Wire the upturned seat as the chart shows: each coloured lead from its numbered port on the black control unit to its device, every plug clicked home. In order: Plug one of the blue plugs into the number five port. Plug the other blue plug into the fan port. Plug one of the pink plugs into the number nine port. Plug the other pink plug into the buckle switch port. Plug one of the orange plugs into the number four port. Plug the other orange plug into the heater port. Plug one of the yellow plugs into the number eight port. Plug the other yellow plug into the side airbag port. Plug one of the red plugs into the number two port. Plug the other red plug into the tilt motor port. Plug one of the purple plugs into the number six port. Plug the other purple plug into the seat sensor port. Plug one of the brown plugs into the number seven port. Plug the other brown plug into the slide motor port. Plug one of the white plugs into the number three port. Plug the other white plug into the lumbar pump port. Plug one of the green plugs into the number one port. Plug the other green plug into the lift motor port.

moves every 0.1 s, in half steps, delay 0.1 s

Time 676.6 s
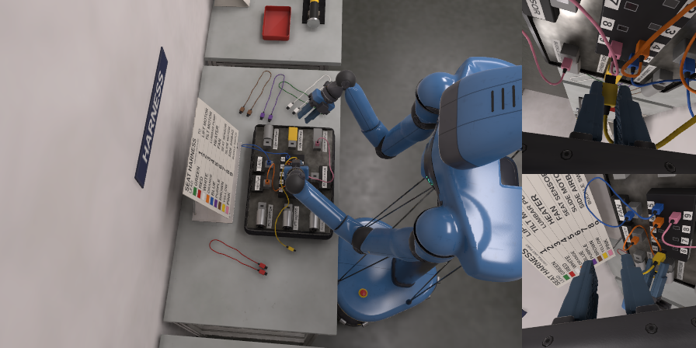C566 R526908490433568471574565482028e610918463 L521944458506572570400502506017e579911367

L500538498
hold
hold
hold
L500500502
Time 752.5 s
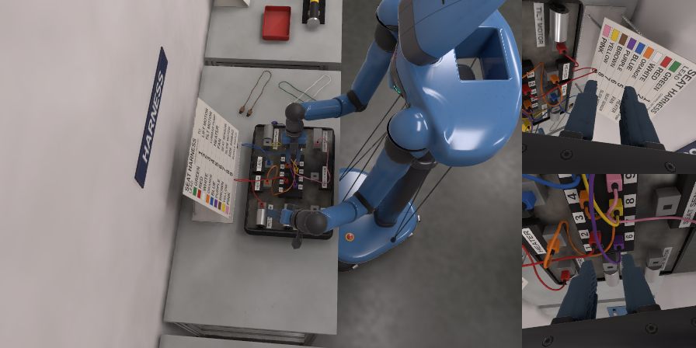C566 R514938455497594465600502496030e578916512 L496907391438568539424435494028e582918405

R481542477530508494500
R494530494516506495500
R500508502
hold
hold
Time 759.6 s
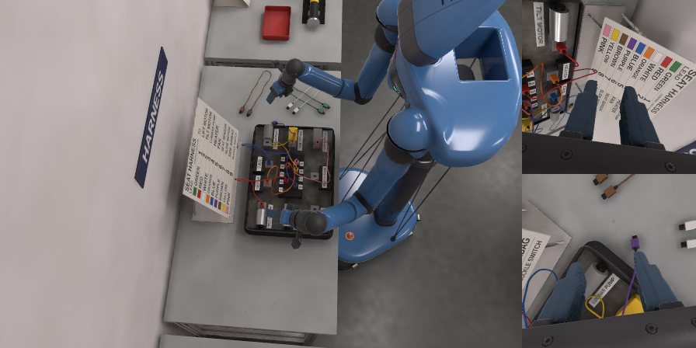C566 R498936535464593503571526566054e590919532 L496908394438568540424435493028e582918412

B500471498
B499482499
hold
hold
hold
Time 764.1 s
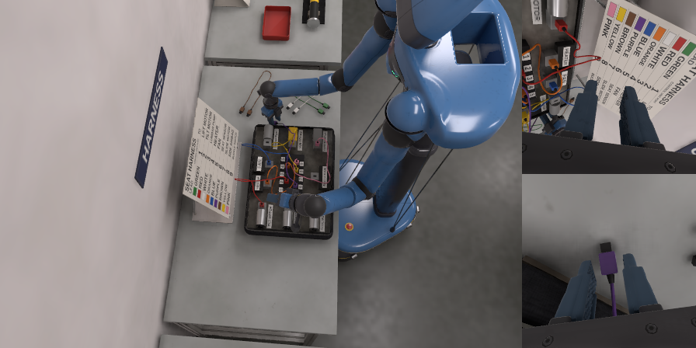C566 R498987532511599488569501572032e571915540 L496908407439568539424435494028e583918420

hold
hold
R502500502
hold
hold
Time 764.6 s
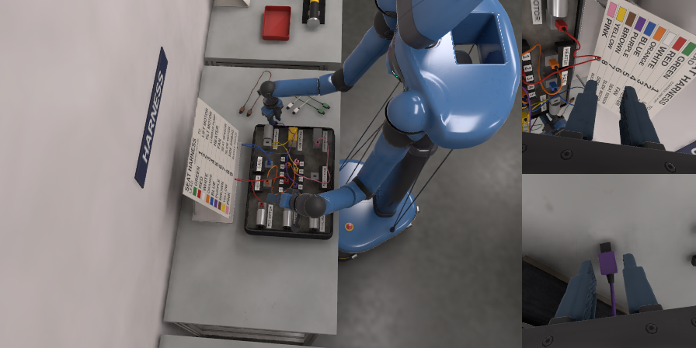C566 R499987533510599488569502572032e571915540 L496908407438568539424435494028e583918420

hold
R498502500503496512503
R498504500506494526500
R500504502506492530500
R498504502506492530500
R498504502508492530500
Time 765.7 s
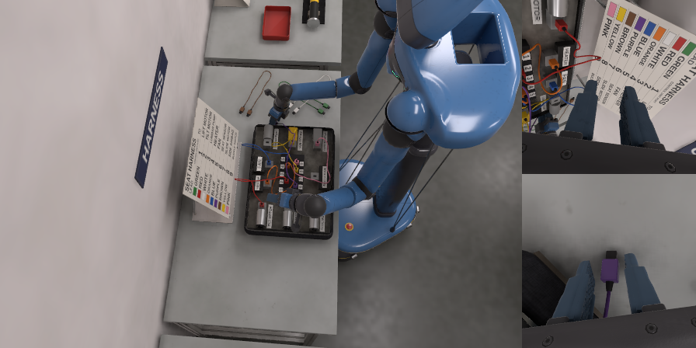C566 R498989533478597495559517579024e589919540 L496908407438568539424435494028e583918420

hold
hold
hold
R500494500
R500472498
R502442496498502500500
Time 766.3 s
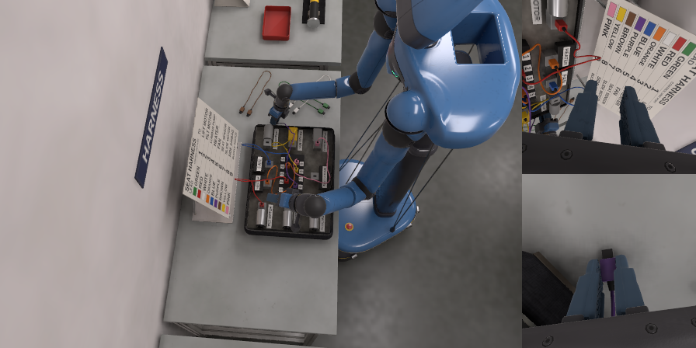C566 R498987533478597495559517579017e590919540 L496908407438568539424435494028e583918420

R507414488492510500500
R513394479486518503500
R516386471480522501500
R520388467478524499500
R523392456476524497500
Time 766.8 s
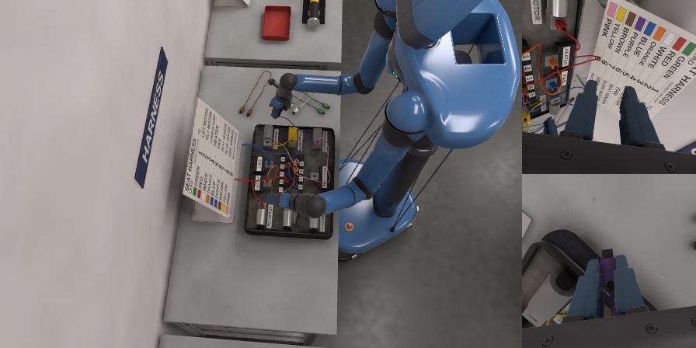C566 R500961528475596487569527567017e594920540 L496908407438568539424435494028e583918420

R529398444472526494500
R537418426469528492500
R548442409469528490500
R556464396467526486500
R561478390467526482500
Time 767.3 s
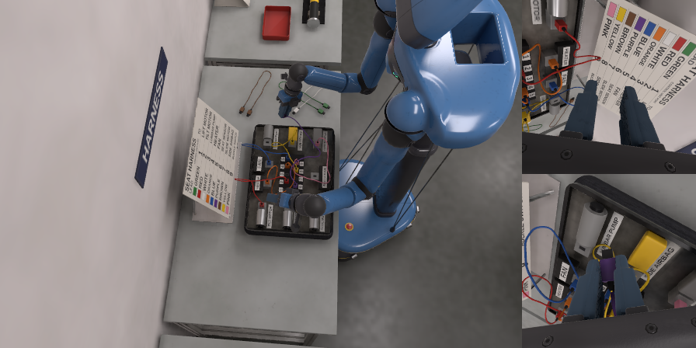C566 R511939509475592469585536538017e597920539 L496908407439568539424435494028e583918420

R561482388467526480500
R561484390469524478500
R561484390470522476500
R561484390472520474500
R559486390474518474500
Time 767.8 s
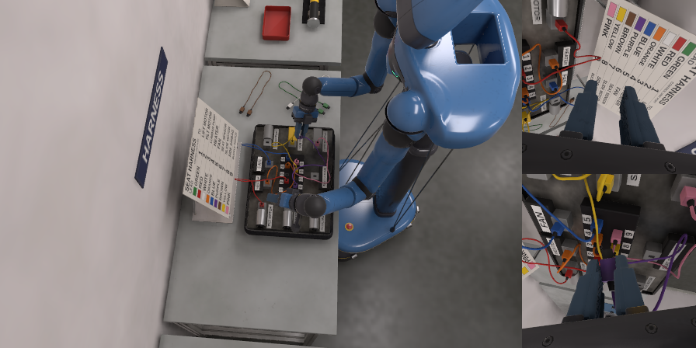C566 R528934479483584449597525508017e602920540 L496908407438568539424435494028e583918420

R557494392478516473500
R550528409480512473500
R538562432485510477500
R522572463489508485500
R507562488494504492500
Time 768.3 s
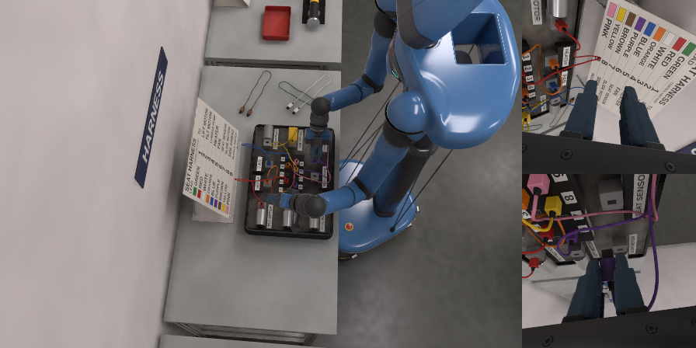C566 R540941455494578437600502493017e603920541 L496908406438568539424435494028e583918420

R502536500
hold
R500502500
hold
hold
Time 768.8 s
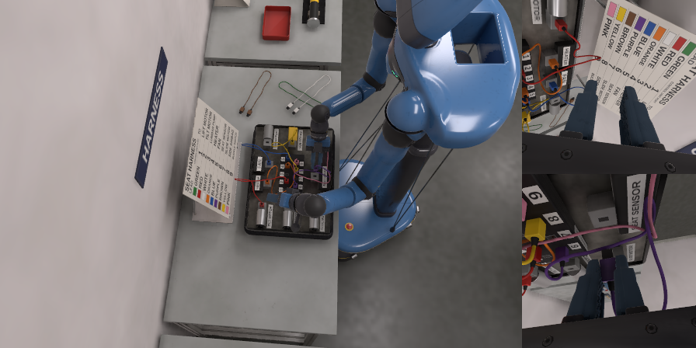C566 R541948455495576436600500492017e604920542 L496908407438568539424435494028e583918420

hold
R500472502
R500444504
R497434520504502502500
R492440541508502504500
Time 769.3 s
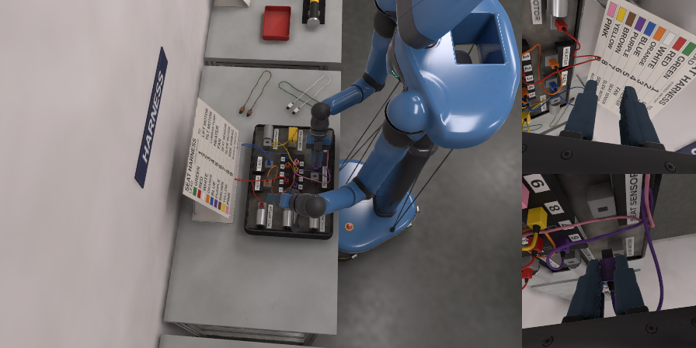C566 R541940456494577436600501492017e603920541 L496908407438568539424435494028e583918420

R488462563510502503500
R485488581510502503500
R483504589510502505500
R483512589512502505500
R485514589512500503500
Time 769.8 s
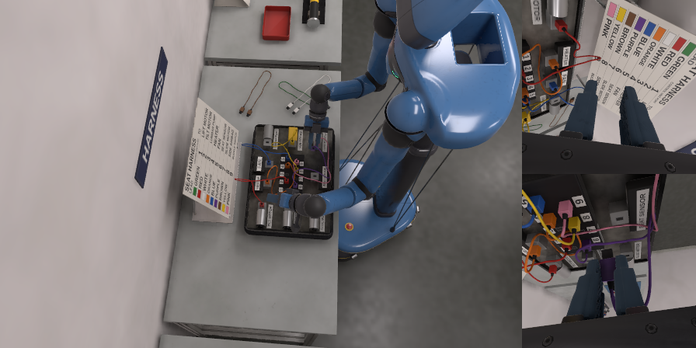C566 R537934475489582443599506490017e607920543 L496908407438568539424435494028e583918420

R485516589512500505500
R483516589512502505500
R483516587514502503500
R483516589514500501500
R485518589514500501500
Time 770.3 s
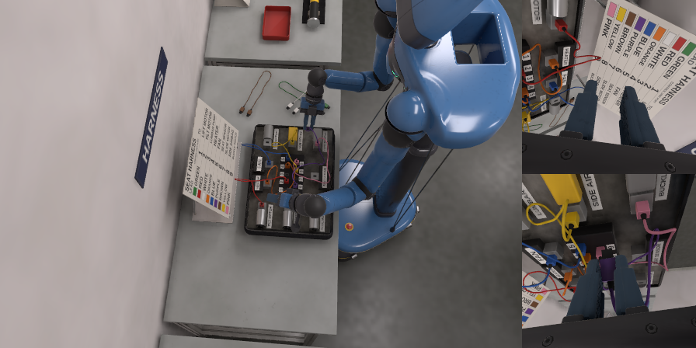C566 R533938500486587453599510490017e612919542 L496908407438568539424435494028e583918420

R485530585514500499500
R487542579514500497500
R490558565512500495500
R491572551512500495500
R494580538510500493500
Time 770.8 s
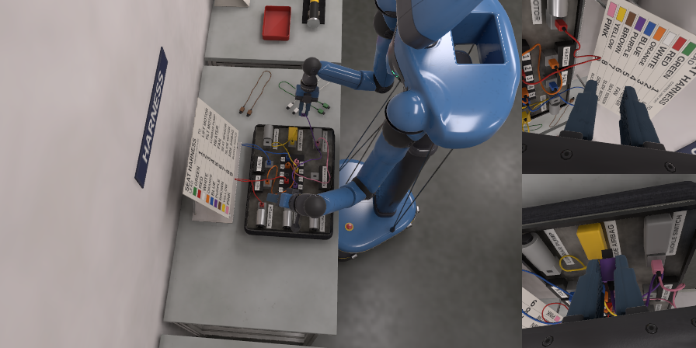C566 R529949520488592463599509491017e612919540 L496908407438568539424435494028e583918420

R496584530510500493500
R496586526508498494500
R497584524505498492500
R497584522505500492500
R497582520506500494500
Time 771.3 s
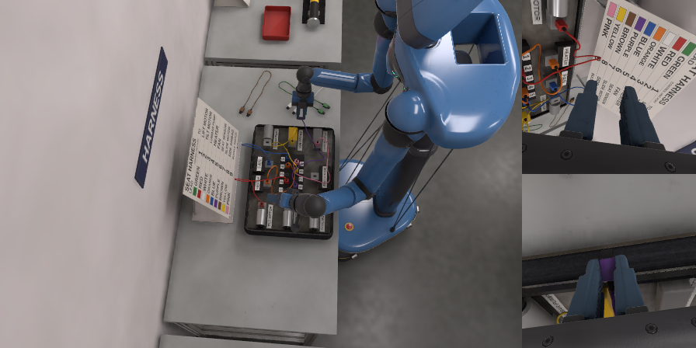C566 R528973528496595469600502493017e609920540 L496908407438568539424435494028e583918420

R499572512
R500556506502500498515
R500530504
hold
hold
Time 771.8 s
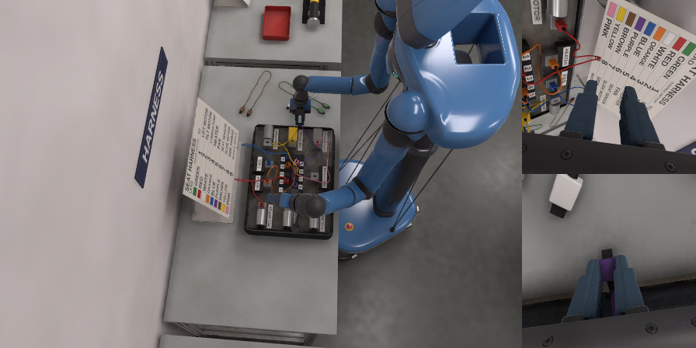C566 R528988531499596471600499493017e607920540 L496908407438568539424435494028e583918420

hold
hold
R500494500502500500504
R500464504512498499500
R500430506522498497500
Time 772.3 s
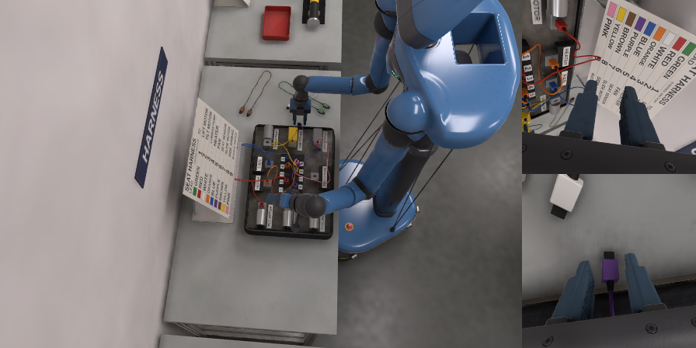C566 R528986531499596473600499493036e607920540 L496908407438568539424435494028e583918420

R500422500532502498500
R500434492536506500500
R502462492524504501500
R500488496
hold
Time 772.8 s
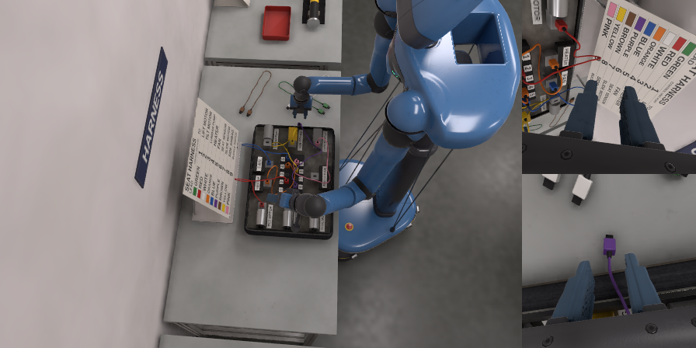C566 R528970530499600497600500491036e607920541 L496908406438568539424435494028e583918420

R500500500500500498500
hold
hold
hold
hold
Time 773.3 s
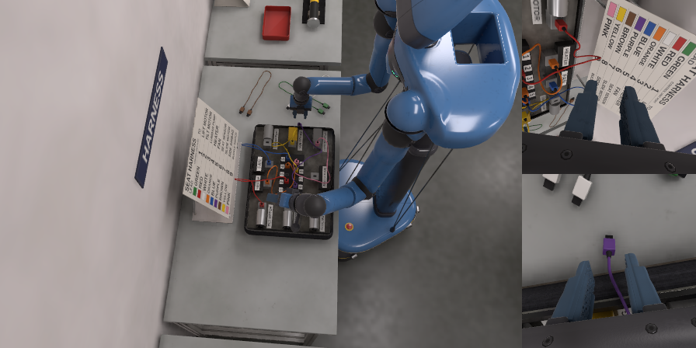C566 R528971530500600497600500491036e606920541 L496908407438568539424435494028e583918420

R500526498496514502496
R500552496490528505500
R500560496488534507500
R498556496490532507500
R500546498494520504500
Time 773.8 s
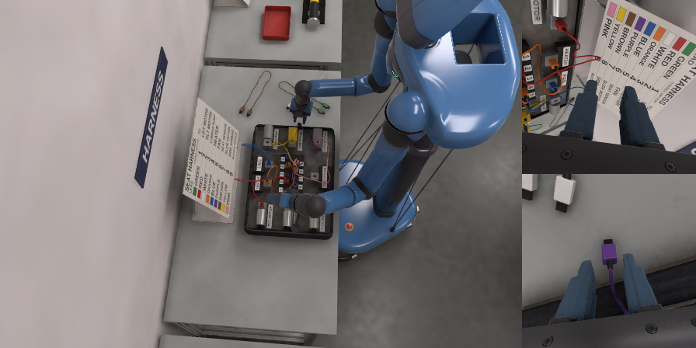C566 R527983529495599491595502468032e610920541 L496908407438568539424435494028e583918420

R502534498
R500522498
R500514500500498502468
R500506500
R502502500500500500500
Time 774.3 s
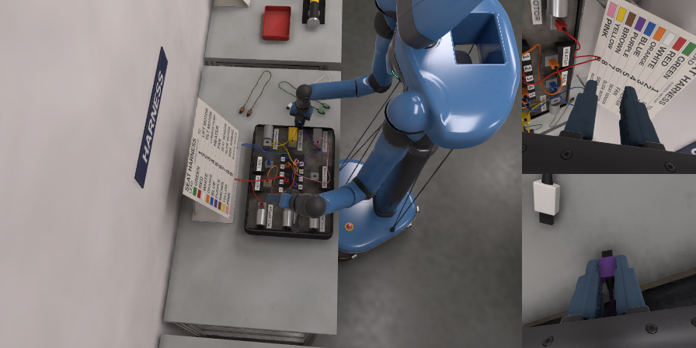C566 R527989529493599490594503466017e610919541 L496908407438568539424435494028e583918420

hold
R500496500
R500472500
R500440498498500502500
R503410490496498506500
R505390482493496508500
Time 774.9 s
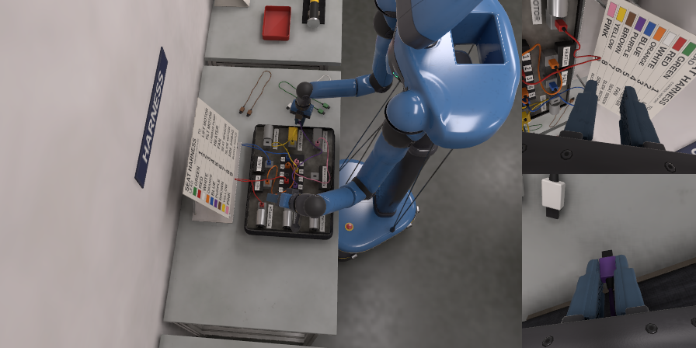C566 R527980529492599489594504466017e613919541 L496908407439568539424435494028e583918420

R505382476491494509500
R504382470489492509500
R507386455489492509500
R510396437486492507500
R515422413484490503500
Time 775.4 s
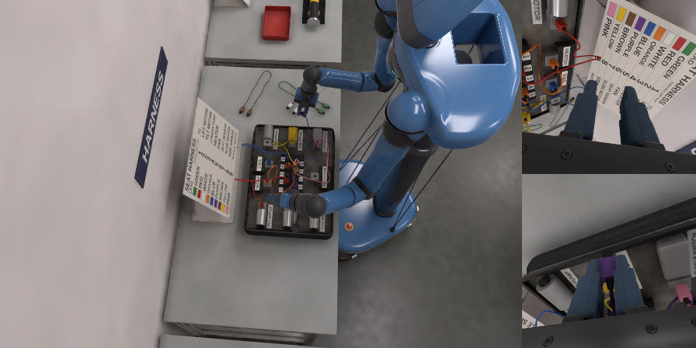C566 R529948519484596479595510471017e612919542 L496908407438568539424435494028e583918420

R519448393482488503500
R521466381482488501500
R522476376482488499500
R524480374482488497500
R522482374484488497500
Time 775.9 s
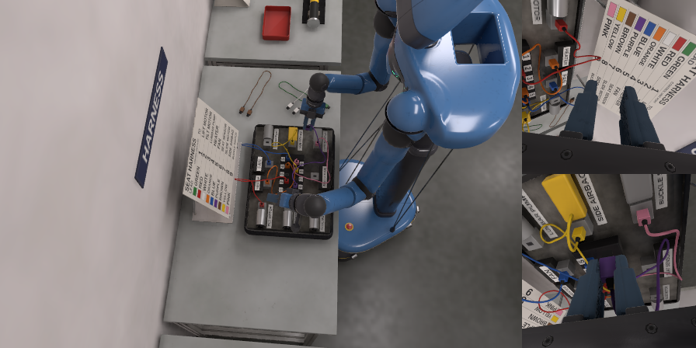C566 R535936489485592464598508480017e605920542 L496908407438568539424435494028e583918420

R522482374486488495500
R523490378488488493500
R520524395490488495500
R517558417490490497500
R511568453492494496500
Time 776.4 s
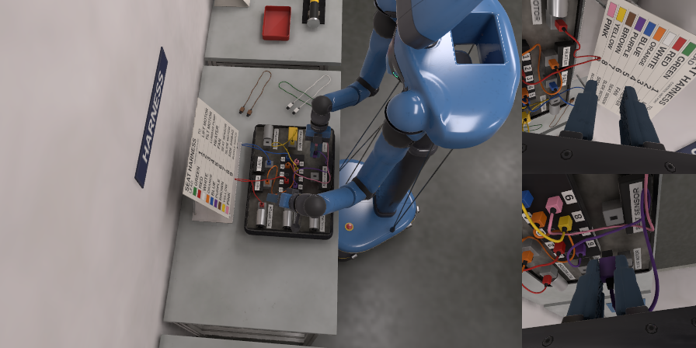C566 R540938458494588453600502490017e596920535 L496908406439568539424435494028e583918420

R503562486
R500538500
hold
hold
hold
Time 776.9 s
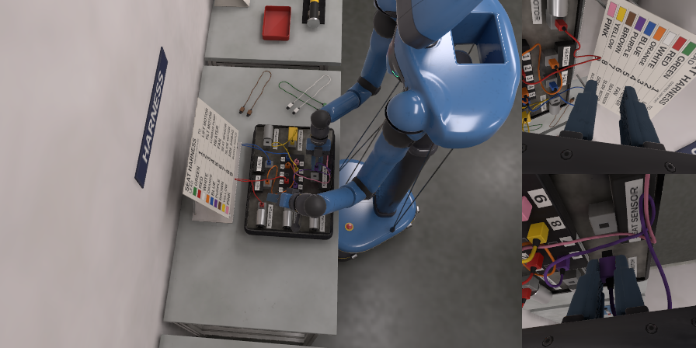C566 R541948454496587450600500492017e598920537 L496907407438568539424435494028e583918420

hold
hold
R500524498
R500548496502500502500
R500548496
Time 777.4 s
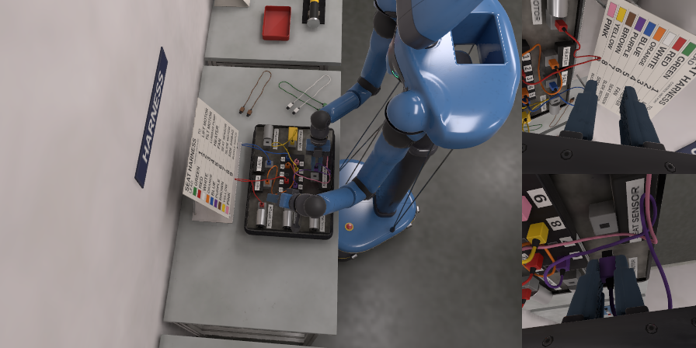C566 R541952453496587451600500492017e598920537 L496908407438568539424435494028e583918420

R500538498
R500526500
R502514500
R502510500
R500510502
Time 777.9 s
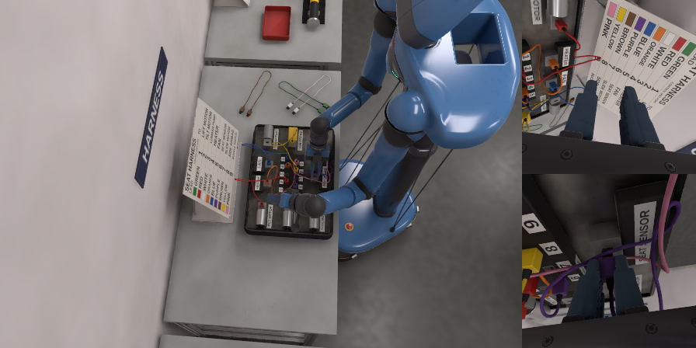C566 R541960453495587451600501492017e599920538 L496908407438568539424435494028e583918420

R500510502
R500508500
hold
R500506500
hold
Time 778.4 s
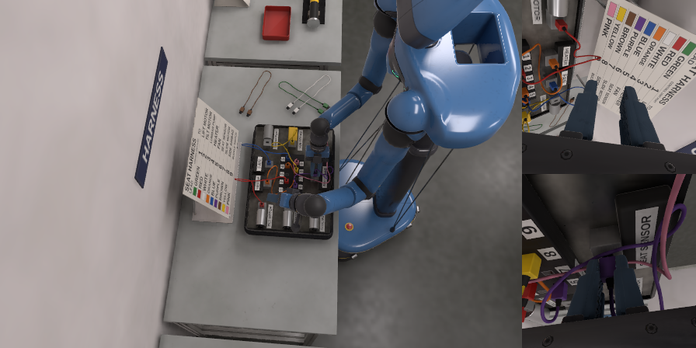C566 R541961453495587451600501492017e599920538 L496907407438568539424435494028e583918420

hold
R500506500
R500512500
R500520500
R500528502
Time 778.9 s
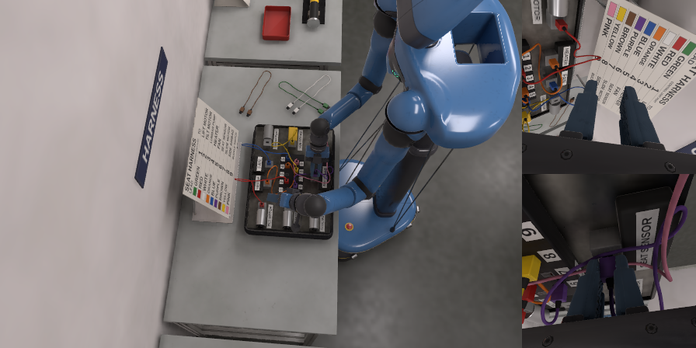C566 R541962453495587451600501492017e599920538 L496907407438568539424435494028e583917420

R500528502
hold
hold
R500512500
R500504500504502500510
R500502500502500500507
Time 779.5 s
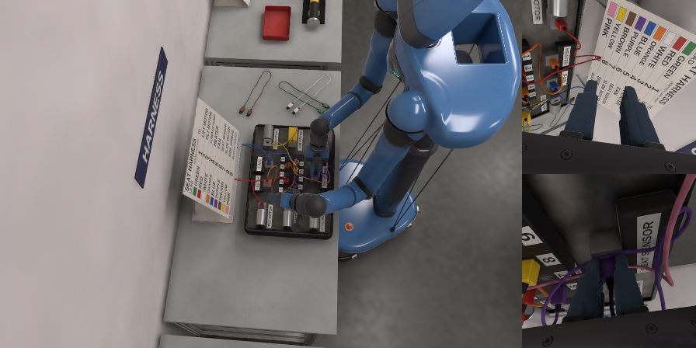C566 R541963453495587451600501492017e599920538 L496908407438568539424435494028e583918420

hold
hold
hold
hold
R502498504
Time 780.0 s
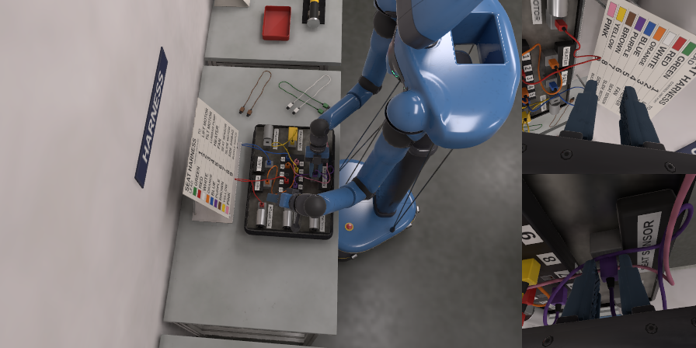C566 R541963453495587451600501492024e599920538 L496907407438568539424435494028e582918420

R503472514
R502438526
R502412540500502498500
R499402554500508494500
R480416571499530484500
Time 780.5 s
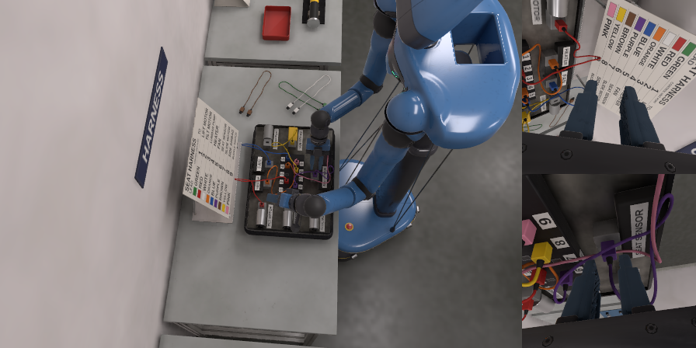C566 R541948460495587451600500490024e601920540 L496908407438568539424435494028e582918420

R459442587498552472500
R444476592496564464500
R435504590496570460512
R437516586494572460500
R439516582494572460500
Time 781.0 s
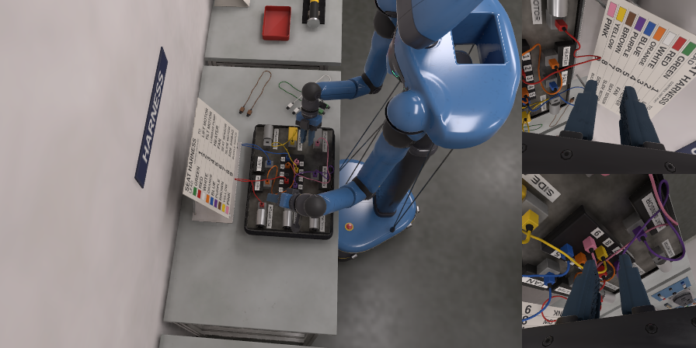C566 R530939481495587450581475448024e600920540 L496908407438568539424435494028e583918420

R443514578494572460500
R444514574492572460500
R446514571490572463500
R446514571490572463500
R448516569488570461500
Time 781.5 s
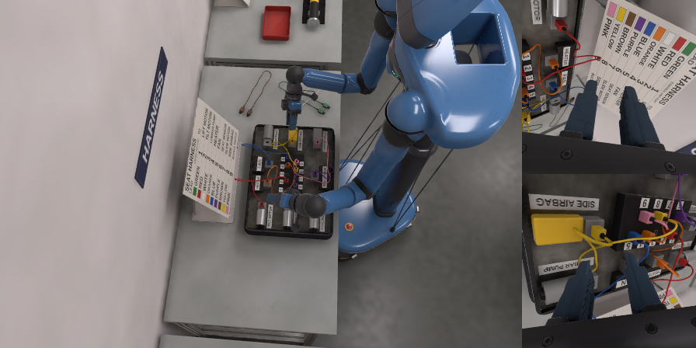C566 R513943504491584447509447416036e593919540 L496908407438568539424435494028e583918420

R448516567486570461500
R450518567486570463500
R452524565486570463500
R452530565484568463500
R452534565482568463500
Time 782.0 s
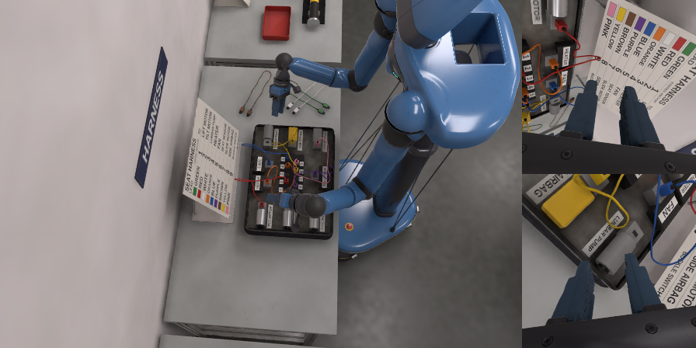C566 R499949523485580442438447443036e584918544 L496908407438568539424435494028e583918420

R452540565480570463500
R450544565480570463500
R448548567478568463500
R446550571476566465500
R443556578476566465500
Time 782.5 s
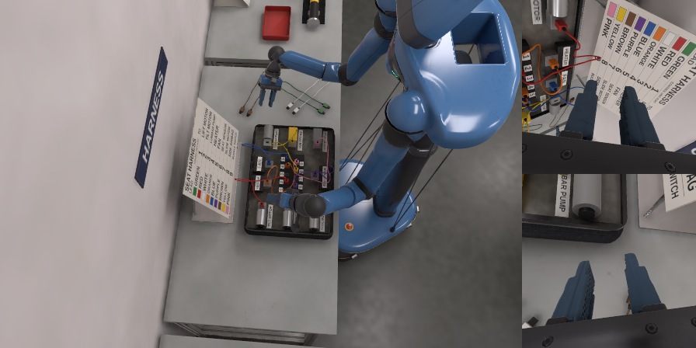C566 R485961541474575439404472507036e574915551 L496908407438568539424435494028e583918420

R443560578476564467500
R456562559480550475500
R472560538487532485500
R487536517496516492500
R496510504
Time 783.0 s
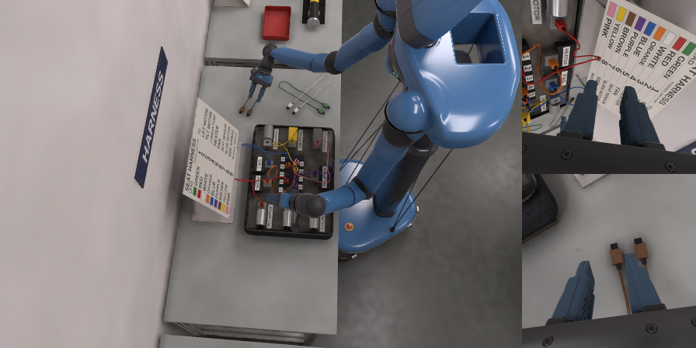C566 R473977557464570439414500552036e562909560 L496908407439568539424435494028e583918420

hold
hold
R493516488500500502496
R485534477
R482540473500498500500
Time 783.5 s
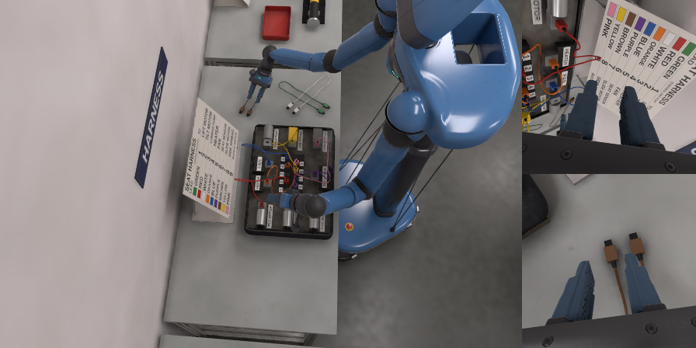C566 R472980555463571440415500552036e560908559 L496907407438568539424435494028e583918420

R482536473
R487532479
R491528487
R496522494
R500514500500500500468
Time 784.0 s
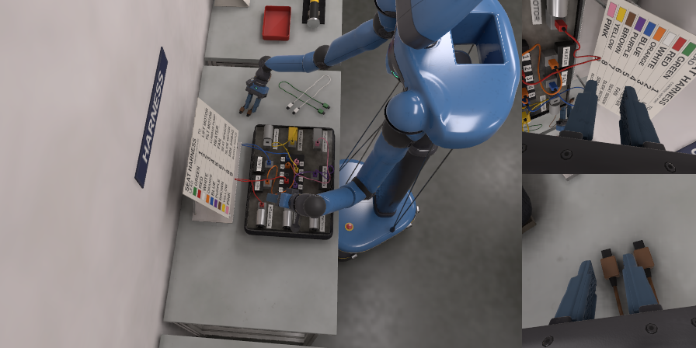C566 R468989550463571439414500551032e549900561 L496908407438568539424435494028e583918420

hold
R500502500
hold
R502496500
R504472498490494493500
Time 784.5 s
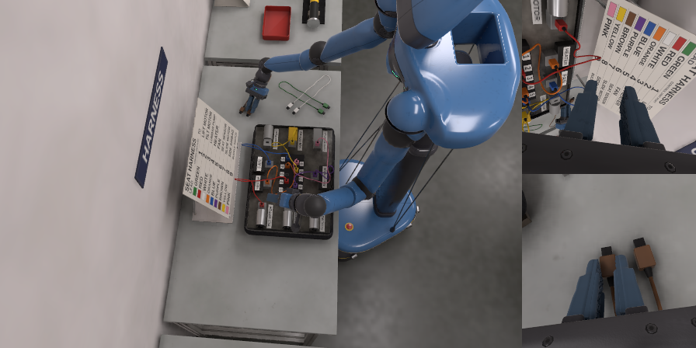C566 R468990550463571439414500551017e548900562 L496908407438568539424435494028e583918420

R506438496477486485500
R506396500469472488500
R512364503464462496500
R522344507460456506500
R532342504457454519500
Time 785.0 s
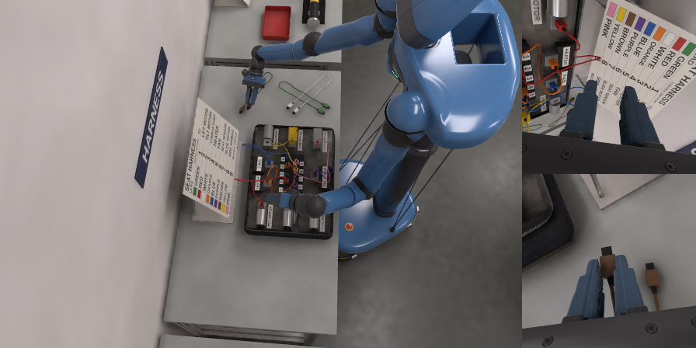C566 R470966550484555418405515529017e540889570 L496908407438568539424435494028e583918420

R530360502450466533500
R522386499447484543500
R512426503461500547500
R506458506479508547500
R502470508489510547500
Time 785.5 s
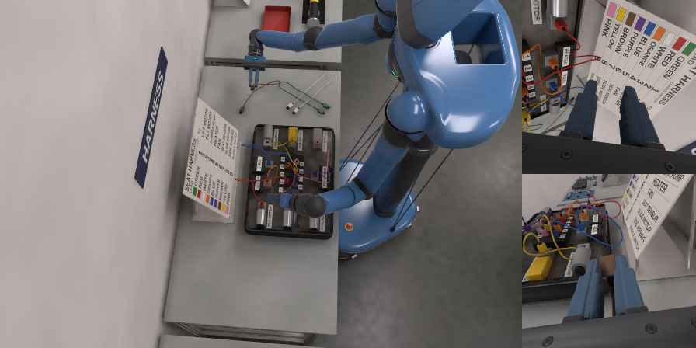C566 R475937551488517402401486509017e546894572 L496908407439568539424435494028e583918420

R504476506505508544500
R508478502521506543500
R510476499527506542500
R510476499535508540500
R510474499543512539500
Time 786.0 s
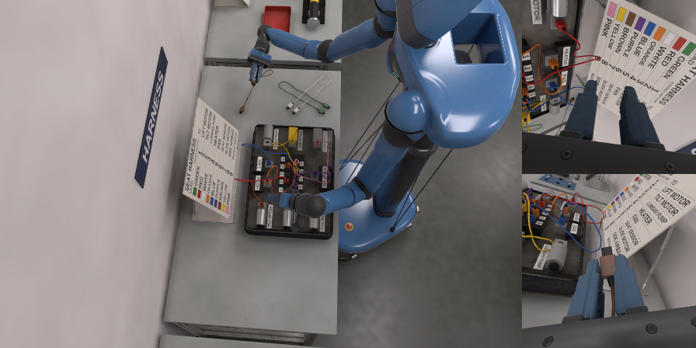C566 R477930552474523406417446510017e561907565 L496908407439568539424435494028e582918420

R510466499545516543500
R512456503545520545500
R514442505545524547500
R520416507545520555500
R526388506546510561500
